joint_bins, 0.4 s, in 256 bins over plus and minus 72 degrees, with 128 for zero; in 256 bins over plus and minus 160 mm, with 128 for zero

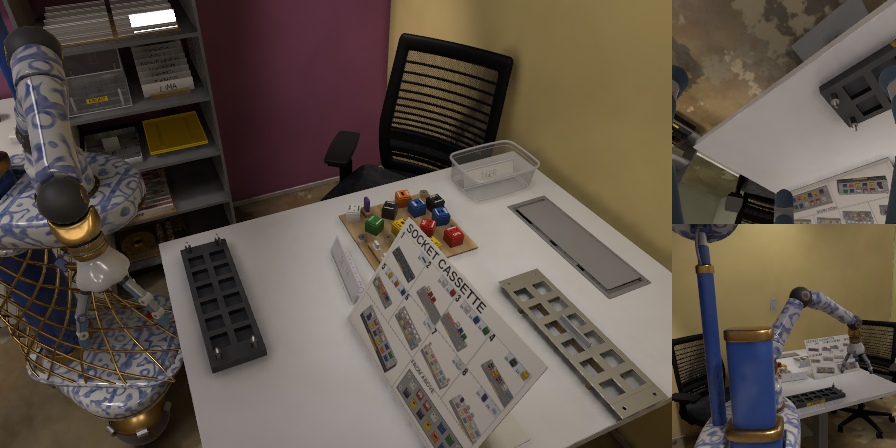R joints 39 35 -22 88 24 49 -116, 401 -442 229, 18 -11 -98, 70 72 5, 142, tips 0 -82 147, 71 41 147, -71 41 147. Torso joints 524. Base. Camera 837 -1038 962, -6 77 -64, 100 6 -2

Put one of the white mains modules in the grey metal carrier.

128 128 128 128 128 128 128 255 128 128 128 128 128 128 128 128 128 128 191 192 126
